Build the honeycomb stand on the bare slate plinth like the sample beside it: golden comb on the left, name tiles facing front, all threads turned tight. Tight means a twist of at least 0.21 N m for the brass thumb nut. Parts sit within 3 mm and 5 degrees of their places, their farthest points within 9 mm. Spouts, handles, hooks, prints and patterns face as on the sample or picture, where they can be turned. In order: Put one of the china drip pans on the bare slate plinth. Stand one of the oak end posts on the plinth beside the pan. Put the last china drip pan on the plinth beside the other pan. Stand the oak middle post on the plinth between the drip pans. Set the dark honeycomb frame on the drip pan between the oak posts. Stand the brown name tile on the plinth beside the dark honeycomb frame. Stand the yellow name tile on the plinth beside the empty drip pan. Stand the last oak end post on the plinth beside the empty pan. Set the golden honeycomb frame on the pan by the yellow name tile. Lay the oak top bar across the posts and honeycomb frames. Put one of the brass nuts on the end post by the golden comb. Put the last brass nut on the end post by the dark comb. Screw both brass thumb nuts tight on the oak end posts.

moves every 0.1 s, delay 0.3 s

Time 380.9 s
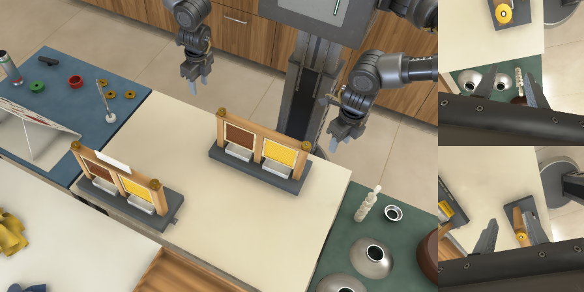C555 R481732472500600500559500581046e437638506 L586731414500600500579500561046e633630392

hold
hold
hold
hold
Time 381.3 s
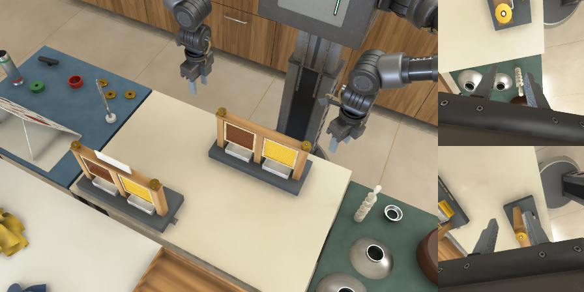C555 R481732472500600500559500581046e437638506 L586731414500600500579500561046e633630392

L500500500
done
